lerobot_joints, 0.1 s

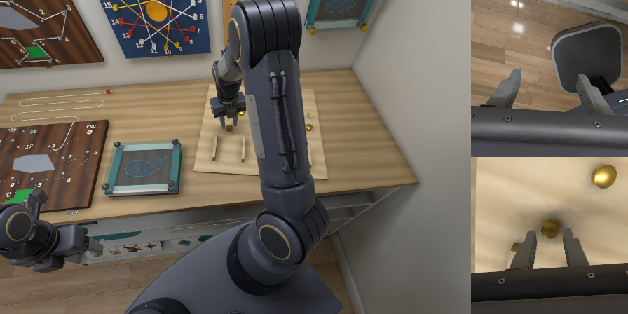R joints -5 39 -31 94 0 44 0, 480 -340 45, 0 0 -100, -31 -95 0, 34. L joints -3 9 6 131 -29 47 10, 311 200 121, 0 0 -100, -35 -94 0, 72. Torso joints 512. Base. Head -36 58. Camera 28 -41 691, 43 -31 -85, -59 -81 0
{"right_j1.pos": -5.2, "right_j2.pos": 39.4, "right_j3.pos": -30.6, "right_j4.pos": 94.5, "right_j5.pos": -0.2, "right_j6.pos": 43.7, "right_j7.pos": 0.2, "right_grip.pos": 31, "left_j1.pos": -2.9, "left_j2.pos": 8.7, "left_j3.pos": 5.9, "left_j4.pos": 131.3, "left_j5.pos": -29.0, "left_j6.pos": 47.1, "left_j7.pos": 9.6, "left_grip.pos": 66, "t1.pos": 511.5, "forward.pos": 0.0, "left.pos": 0.0, "turn_left.pos": 0.0, "pan.pos": -35.9, "tilt.pos": 58.2}

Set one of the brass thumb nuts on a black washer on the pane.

{"right_j1.pos": -4.7, "right_j2.pos": 40.0, "right_j3.pos": -30.4, "right_j4.pos": 94.4, "right_j5.pos": 0.0, "right_j6.pos": 43.1, "right_j7.pos": -0.1, "right_grip.pos": 31, "left_j1.pos": -2.9, "left_j2.pos": 8.7, "left_j3.pos": 5.9, "left_j4.pos": 131.2, "left_j5.pos": -29.0, "left_j6.pos": 47.1, "left_j7.pos": 9.6, "left_grip.pos": 66, "t1.pos": 511.5, "forward.pos": 0.0, "left.pos": 0.0, "turn_left.pos": 0.0, "pan.pos": -35.8, "tilt.pos": 58.1}
